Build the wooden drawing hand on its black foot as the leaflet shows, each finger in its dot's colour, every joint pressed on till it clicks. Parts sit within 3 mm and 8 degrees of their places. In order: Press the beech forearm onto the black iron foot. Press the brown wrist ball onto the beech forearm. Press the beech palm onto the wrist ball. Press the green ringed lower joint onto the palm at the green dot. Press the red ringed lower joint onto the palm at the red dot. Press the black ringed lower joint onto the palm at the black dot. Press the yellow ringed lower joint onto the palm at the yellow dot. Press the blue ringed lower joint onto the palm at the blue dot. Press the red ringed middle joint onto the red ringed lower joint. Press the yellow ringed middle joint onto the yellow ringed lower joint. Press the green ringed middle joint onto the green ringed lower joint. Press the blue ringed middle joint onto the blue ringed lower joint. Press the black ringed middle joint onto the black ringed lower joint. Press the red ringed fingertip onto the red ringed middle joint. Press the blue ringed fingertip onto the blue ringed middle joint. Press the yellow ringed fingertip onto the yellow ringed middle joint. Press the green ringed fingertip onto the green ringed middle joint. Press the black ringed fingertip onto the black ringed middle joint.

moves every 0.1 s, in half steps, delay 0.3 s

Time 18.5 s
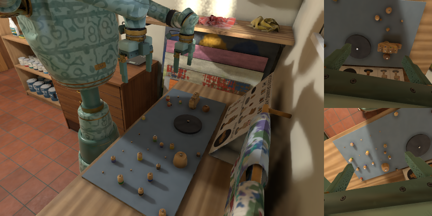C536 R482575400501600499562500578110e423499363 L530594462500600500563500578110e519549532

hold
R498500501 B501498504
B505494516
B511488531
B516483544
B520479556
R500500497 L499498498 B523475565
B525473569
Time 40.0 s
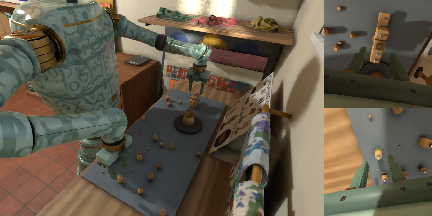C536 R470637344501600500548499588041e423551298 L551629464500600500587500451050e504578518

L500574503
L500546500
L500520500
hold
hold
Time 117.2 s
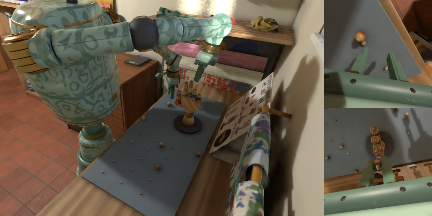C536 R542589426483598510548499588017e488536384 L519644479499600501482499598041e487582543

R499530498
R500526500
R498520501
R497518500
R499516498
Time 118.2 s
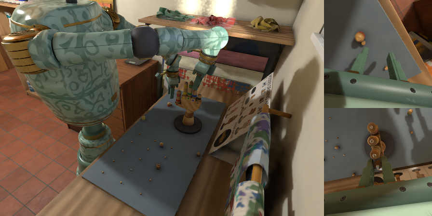C536 R542599426484598510548499587017e489541382 L519644479500600501482499598041e487582543

R500504500500498500524
hold
R499502498500500500500
R497498500
R497494500
R498482501
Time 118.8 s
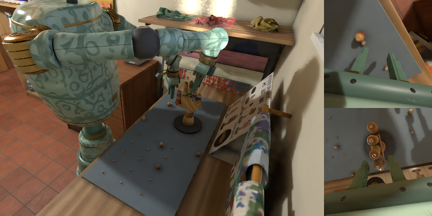C536 R542600426483598510548499588041e489542382 L519645479499600501482499598041e487582543

R499466498
R493450488499500498500
R486442468
R471464439498500497500
R459494416498500497500
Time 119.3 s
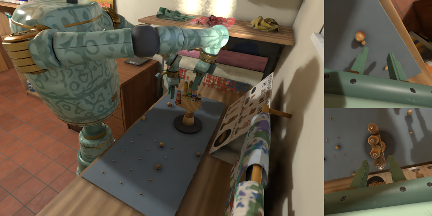C536 R541595425484598510548499588041e489537380 L519644479499600501482499598041e487582543

R453514405498500497500
R451524405496500495500
R449534409496500495500
R449540413498500497500
R449546416498500497500
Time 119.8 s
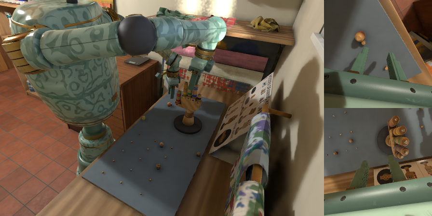C536 R534590409487599508548499588041e486531357 L519644479499600501482499598041e487582543

R450552417498500497500
R451556422496500495500
R452560426496500495500
R453566431496500498500
R455572437496500498500
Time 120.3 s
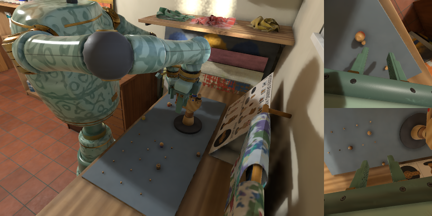C536 R521602385492600505548499588041e475534331 L519644479499600500482499598041e487582543

R458578444496502495500
R458584451496502495500
R464586462496500495500
R472584473496500495500
R484568485
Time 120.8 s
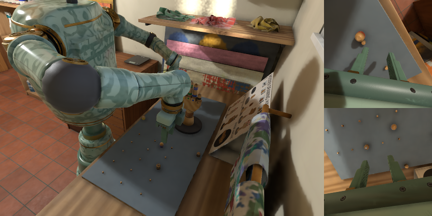C536 R509621367497600502548499588041e463543316 L519644479499600501482499598041e487582543

R494550492498500497500
R499526498
hold
hold
hold
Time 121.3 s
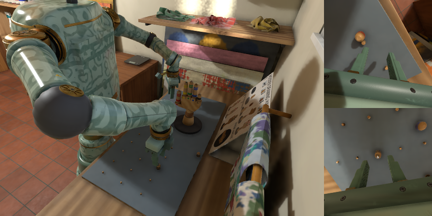C536 R503641360500600500549500587041e459553313 L519644479499600501482499598041e487582543

hold
R500522500502500499500
R499544498
R499544498
R500534500
R498518501
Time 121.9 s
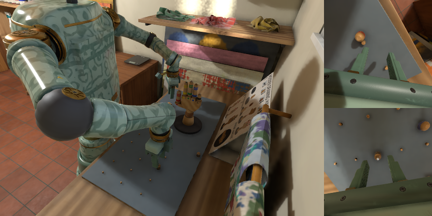C536 R503646360501600500549499587041e459556314 L519644479499600501482499598041e487582543

R498506501
hold
R500498500500500500460
hold
hold
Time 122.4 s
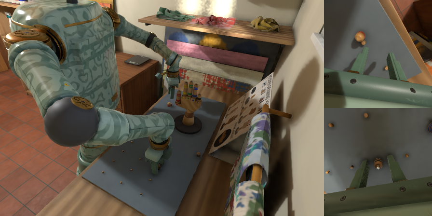C536 R503652360501600500549499587041e460559315 L519644479499600501482499598041e487582543

hold
R499498498
R500484500
R501466502
R508446504
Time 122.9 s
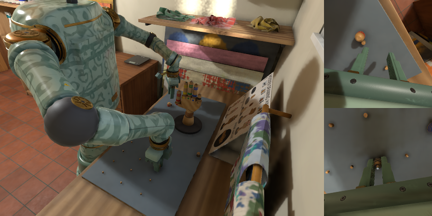C536 R503651360501600501549499587016e460559315 L519644479499600501482499598041e487582543

R516430511
R531422522
R544420532
R553424540
R558430547
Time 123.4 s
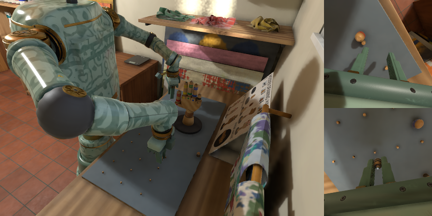C536 R506638361501600501549499587016e460553314 L519644479499600501482499598041e487582543

R560436553
R559442555
R560442560
R557446562
R556448568
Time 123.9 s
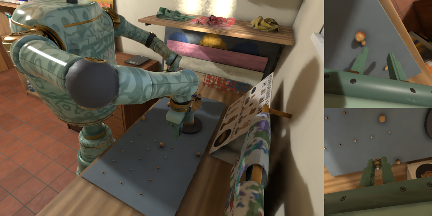C536 R521619374501600500548499587016e470543323 L519644479499600501482499598041e487582543

R553452570
R550454573
R547458575499498498500
R541458582
R537458585
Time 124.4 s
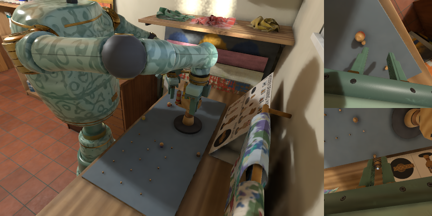C536 R536605392500600500549500587016e482537342 L519644479499600501482499598041e487582543

R530462583
R522468576
R513476563
R505484546
R501490524
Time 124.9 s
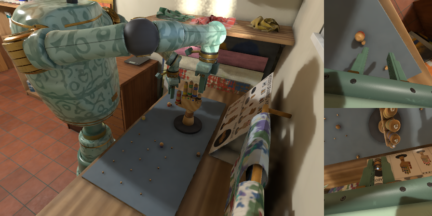C536 R546593416500600500548500588016e489534373 L519644479499600501482499598041e487582543

hold
hold
hold
R500518500
R501538502
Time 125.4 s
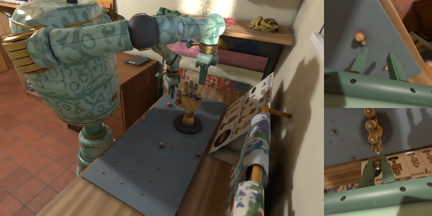C536 R547591423501600500548500588016e488534380 L519644479499600501482499598041e487582543

R500546500
R500542500
R497534500
R497524500
R499518498
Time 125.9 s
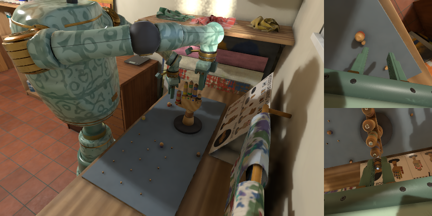C536 R547599423501600500548500588016e489537380 L519644479499600501482499598041e487582543

R500516500
R498520501
R498524501
R499522498501500502500
hold
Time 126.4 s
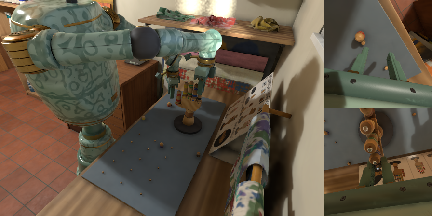C536 R547604423501600500548499588016e489541379 L519644479500600501482499598041e487582543

hold
hold
R500510500 L512498493
R500504500498500501526 L525498484
R500502500 L538498467
